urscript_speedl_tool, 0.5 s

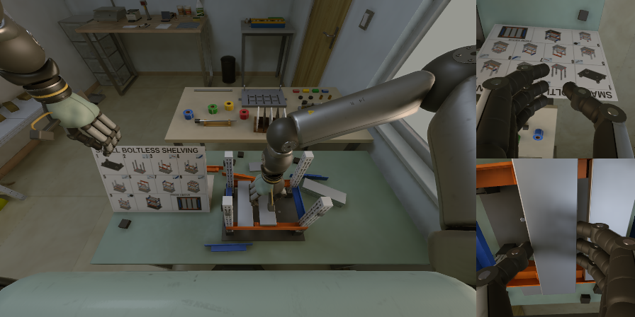R 100 556 251, 0 100 -2, -100 0 0, 49, tips 0 -36 145, 23 31 146, 0 31 147, -23 31 147. L -369 326 302, 0 100 0, -100 0 2, 17, tips 0 18 145, 23 -16 146, 0 -16 147, -23 -16 146. Base. Head 0 52. Camera 1444, 0 79 62, 100 0 0

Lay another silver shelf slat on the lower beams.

speedl(in_tool([0.001, 0.004, 0.010, -0.03, 0.02, 0.00]), a=5) # right
rq_move(186) # right
set_thumb([0.000, 0.000, 0.000]) # right
set_index([0.000, 0.000, 0.000]) # right
set_middle([0.000, 0.000, 0.000]) # right
set_ring([0.000, 0.000, 0.000]) # right
speedl(in_tool([0.000, 0.000, 0.000, 0.00, 0.00, 0.00]), a=5) # left
rq_move(221) # left
set_thumb([0.000, 0.000, 0.000]) # left
set_index([0.000, 0.000, 0.000]) # left
set_middle([0.000, 0.000, 0.000]) # left
set_ring([0.000, 0.000, 0.000]) # left
set_base([0.000, 0.000, 0.000])
set_head([0.00, 0.00])
